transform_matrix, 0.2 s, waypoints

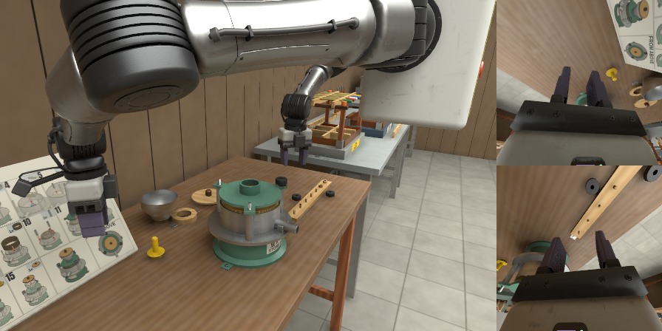R 343 -132 167, 1 0 -100, -69 -72 -1, 51. L 465 484 189, 0 0 -100, 73 -69 0, 30. Base. Camera -71 789 505, 50 -79 -34, -84 -54 1
right matrix: 0.721 -0.693 0.006 0.343 -0.693 -0.721 0.005 -0.132 0.001 -0.008 -1.000 0.167; gripper: 0.051
left matrix: 0.686 0.727 0.000 0.465 0.727 -0.686 -0.004 0.484 -0.003 0.003 -1.000 0.189; gripper: 0.030
base: 0.000 0.000 0.000

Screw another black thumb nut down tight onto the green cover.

right matrix: 0.887 -0.462 0.008 0.349 -0.462 -0.887 0.001 -0.154 0.006 -0.005 -1.000 0.148
left matrix: 0.686 0.727 0.000 0.465 0.727 -0.686 -0.003 0.484 -0.003 0.002 -1.000 0.189
